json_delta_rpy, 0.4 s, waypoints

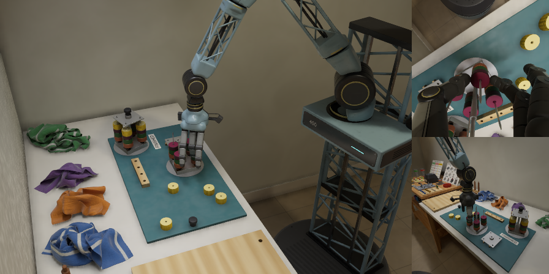R 511 -323 112, 1 2 -100, 71 70 2, 38, tips 0 -32 176, 30 94 176, 0 29 178, -30 96 176. Camera 1274 897 1104, -46 -70 -55, -83 55 0

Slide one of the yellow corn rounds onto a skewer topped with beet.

{"arm": {"position": {"x": 0.3, "y": 0.8, "z": 35.1}, "grip": 0.32, "thumb": {"thumb_x": 0.0, "thumb_y": -6.2, "thumb_z": 0.0}, "index": {"index_x": 0.0, "index_y": 21.5, "index_z": -12.3}, "middle": {"middle_x": 0.0, "middle_y": 5.6, "middle_z": 0.1}, "ring": {"ring_x": 0.0, "ring_y": 21.0, "ring_z": -12.4}}}
